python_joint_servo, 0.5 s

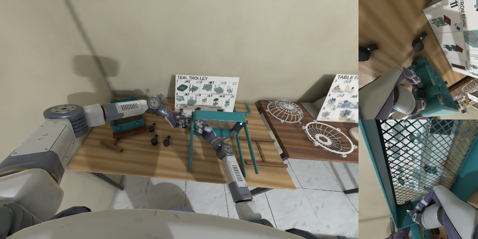R joints 3 6 -10 85 108 -31 30, 578 -55 147, 30 84 45, 87 -5 -48, 0, tips 17 39 124, 17 52 126, 7 44 65, -10 43 57, -22 41 53. L joints 72 33 -97 77 133 -40 104, 583 -10 159, 1 -100 0, 0 0 100, 26, tips 15 -26 124, 23 -67 125, 7 -67 125, -10 -40 66, -21 -39 60. Torso joints 690. Base. Head 5 49. Camera 127 6 678, 65 5 -76, 8 -100 0
right.servo_j([0.056, 0.104, -0.176, 1.488, 1.887, -0.548, 0.518])
right.gripper.move(0.000)
right.move_thumb(0.017, 0.039, 0.124)
right.move_index(0.017, 0.052, 0.126)
right.move_middle(0.007, 0.044, 0.065)
right.move_ring(-0.010, 0.043, 0.057)
right.move_little(-0.022, 0.041, 0.053)
left.servo_j([1.248, 0.574, -1.689, 1.351, 2.330, -0.707, 1.808])
left.gripper.move(0.026)
left.move_thumb(0.015, -0.026, 0.124)
left.move_index(0.023, -0.067, 0.125)
left.move_middle(0.007, -0.067, 0.125)
left.move_ring(-0.010, -0.040, 0.066)
left.move_little(-0.021, -0.039, 0.060)
torso.move(0.690)
base.move(0.000, 0.000, 0.000)
head.move(0.082, 0.859)

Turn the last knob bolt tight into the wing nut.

right.servo_j([0.056, 0.104, -0.177, 1.489, 1.886, -0.547, 0.519])
right.move_thumb(0.018, 0.045, 0.122)
right.move_index(0.018, 0.045, 0.123)
right.move_little(-0.021, 0.041, 0.054)
left.servo_j([1.164, 0.321, -1.486, 0.802, 2.489, -1.452, 2.219])
left.gripper.move(0.027)
left.move_thumb(0.015, -0.025, 0.125)
left.move_index(0.023, -0.068, 0.125)
left.move_ring(-0.010, -0.040, 0.065)
head.move(0.083, 0.859)
